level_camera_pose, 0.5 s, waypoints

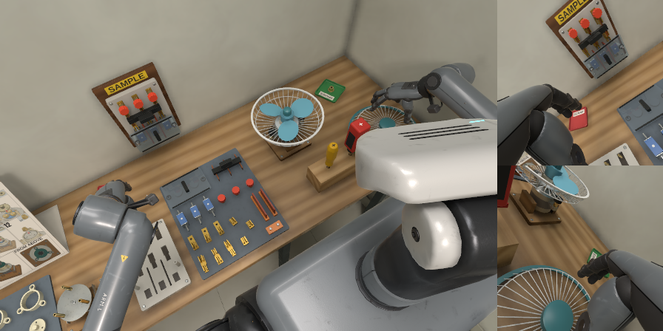R 391 826 649, -1 100 0, -81 0 59, 96, tips 17 -8 123, 29 102 125, 6 105 125, -13 40 67. L -347 682 285, 0 100 1, 54 1 -84, 96, tips 17 13 122, 29 -106 123, 6 -107 125, -13 -40 67. Base. Camera 928, -8 87 50, 100 9 0
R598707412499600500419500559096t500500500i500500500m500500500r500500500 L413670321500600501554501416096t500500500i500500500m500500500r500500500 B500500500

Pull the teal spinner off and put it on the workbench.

R575697417499600500420500559056t500520501i498480500m500477500r500500499 Lr500500501
